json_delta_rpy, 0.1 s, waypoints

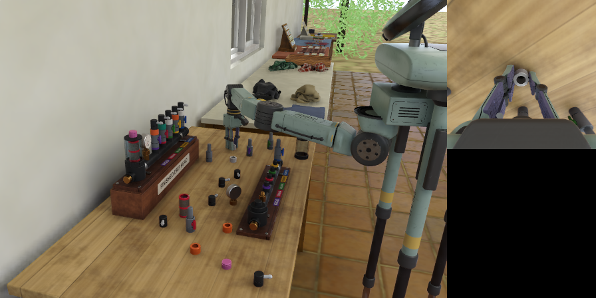R 699 -491 822, 0 0 -100, -67 -74 -1, 27. Base. Camera 559 1189 1459, 10 -93 -36, -99 -12 2

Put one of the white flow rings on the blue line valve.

{"arm": {"position": {"x": 0.0, "y": 0.0, "z": 6.0}, "rotation": {"roll": 0.1, "pitch": 0.2, "yaw": -0.4}, "grip": 0.15}, "base": {"forward": 0.1, "left": -0.4, "turn_left": 0.0}}
